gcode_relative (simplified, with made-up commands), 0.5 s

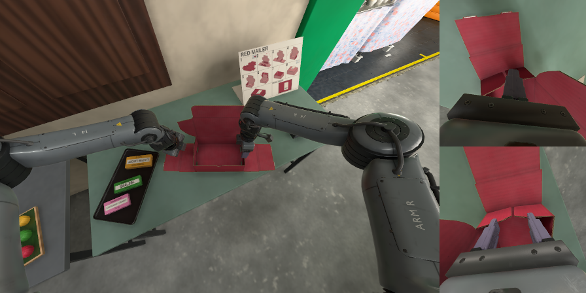R 555 -117 86, 0 0 -100, -100 0 0, 61. L 552 177 118, 34 -8 -94, 88 -31 35, 0. Base. Head 0 62. Camera 225 0 737, 47 0 -88, 0 -100 0

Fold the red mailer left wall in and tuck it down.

T1 G91 G1 X0.0 Y0.0 Z0.0 A0.0 B0.0 C0.0 S60.5
T2 G91 G1 X-8.0 Y55.8 Z-8.0 A2.8 B-5.9 C-20.0 S0.0
